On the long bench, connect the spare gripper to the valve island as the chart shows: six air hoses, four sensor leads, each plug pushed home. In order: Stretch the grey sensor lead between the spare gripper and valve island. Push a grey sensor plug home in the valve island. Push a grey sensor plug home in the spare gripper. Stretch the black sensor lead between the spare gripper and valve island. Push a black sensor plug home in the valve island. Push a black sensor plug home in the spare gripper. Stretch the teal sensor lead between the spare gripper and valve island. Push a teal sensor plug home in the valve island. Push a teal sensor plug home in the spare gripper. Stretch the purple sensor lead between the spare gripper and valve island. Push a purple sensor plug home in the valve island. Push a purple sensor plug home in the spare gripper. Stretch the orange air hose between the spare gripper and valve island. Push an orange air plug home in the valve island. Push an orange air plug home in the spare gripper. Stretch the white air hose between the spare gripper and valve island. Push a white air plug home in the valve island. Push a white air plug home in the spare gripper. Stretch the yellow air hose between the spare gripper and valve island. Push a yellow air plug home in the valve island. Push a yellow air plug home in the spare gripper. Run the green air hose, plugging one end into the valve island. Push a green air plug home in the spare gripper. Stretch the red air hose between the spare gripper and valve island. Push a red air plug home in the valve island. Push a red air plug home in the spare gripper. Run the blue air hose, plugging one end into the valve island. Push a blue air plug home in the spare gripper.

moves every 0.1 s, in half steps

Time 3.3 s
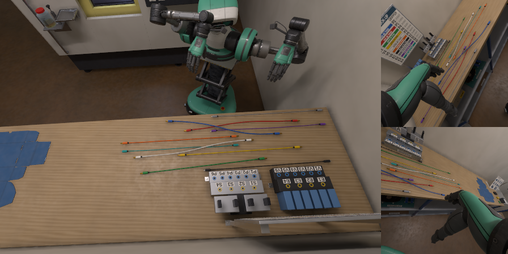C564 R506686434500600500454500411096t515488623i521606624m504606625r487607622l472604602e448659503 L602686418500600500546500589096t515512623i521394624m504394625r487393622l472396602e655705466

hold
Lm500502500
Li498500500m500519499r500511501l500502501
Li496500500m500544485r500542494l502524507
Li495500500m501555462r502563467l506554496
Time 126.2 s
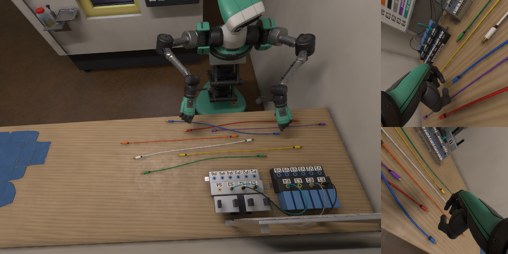C564 R486722368466594497512501401005t518533607i518562608m506543575r490540566l478539559e457681467 L616737361534594502495499600006t518468606i518438607m506456574r490460566l479461560e649682455

R504508448 L505508450
R501504478 L502502480
hold
hold
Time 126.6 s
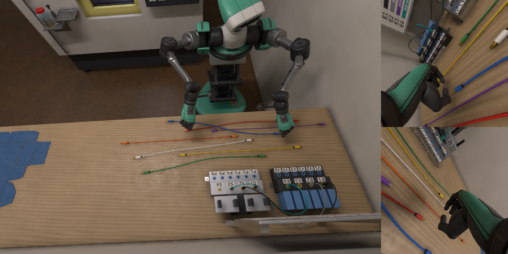C564 R487724361466594496512500401005t518533607i518562608m506543575r490540566l478539559e461681462 L616738355534594502495500600006t518468606i518438607m506456574r490460566l479461560e644685452

R499498503
hold
R500500500 L501500497
hold
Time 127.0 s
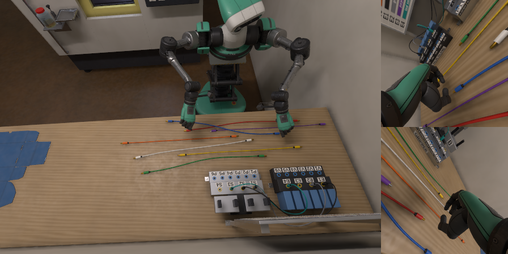C564 R487724361466594496512500401005t518533607i518562608m506543575r490540566l478539559e461681462 L616738355534594501495500600006t518468606i518438607m506456574r490460566l479461560e644685452

L502500499
hold
hold
hold
L490506502500502485500
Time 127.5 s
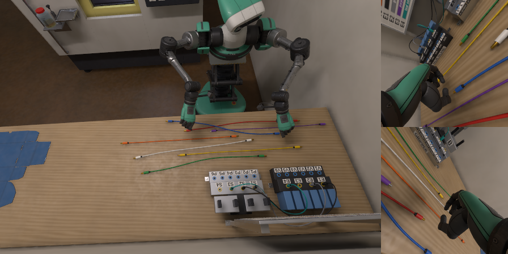C564 R487723361466594496512500401005t518533607i518562608m506543575r490540566l478539559e461681462 L617739355535594501495500600006t518468606i518438607m506456574r490460566l479461560e644685452

L479514502502504469500
L470518502501506462500
L473520503501506462500
L476520504501506462500
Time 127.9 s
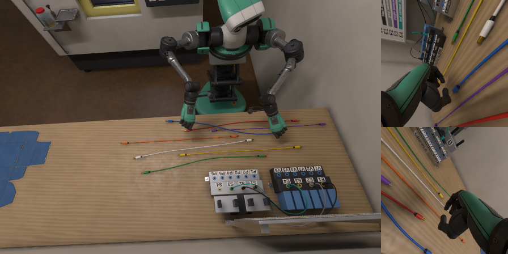C564 R487724361466594496512500401005t518533607i518562608m506543575r490540566l478539559e461681462 L612742355557582500500500600006t518468606i518438607m506456574r490460566l479461560e635685449

L477520503502506464500
L484512503501504476500
L492504501
hold
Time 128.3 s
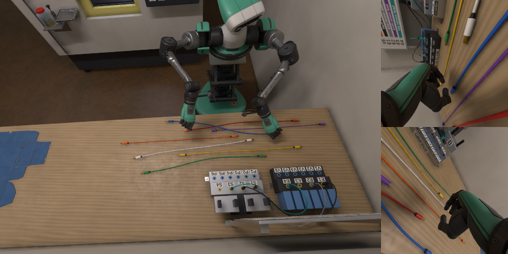C564 R487724361466594496512500401005t518533607i518562608m506543575r490540566l478539559e461681462 L610744355568573499502500600006t518468606i518438607m506456574r490460566l479461560e628687447

hold
hold
hold
L499498503
hold
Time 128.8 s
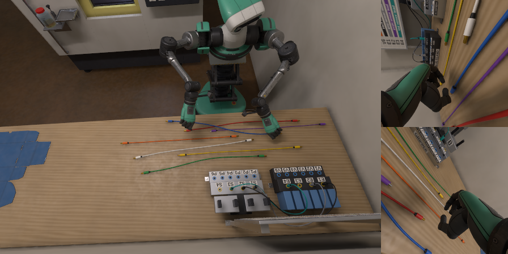C564 R487724361466594496512500401005t518533607i518562608m506543575r490540566l478539559e461681462 L610744356568573499502500600006t518468606i518438607m506456574r490460566l479461560e629687447

hold
hold
L501520502500502500500
L501540502500504500500e513528495
L501546502500504500500e513532495
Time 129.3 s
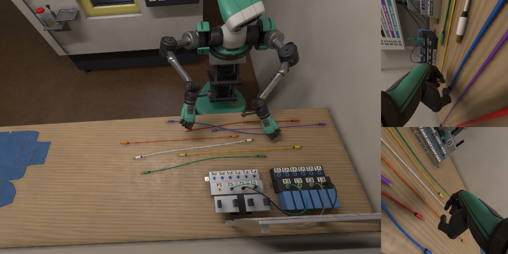C564 R487724361466594496512500401005t518533607i518562608m506543575r490540566l478539559e461681462 L610749356568573498504500600006t518468606i518438607m506456574r490460566l479461560e630689447

L503536501500504500500t500498500i500502500
L501520502t500495500i500504500
L501512502i500504500
Li500505500
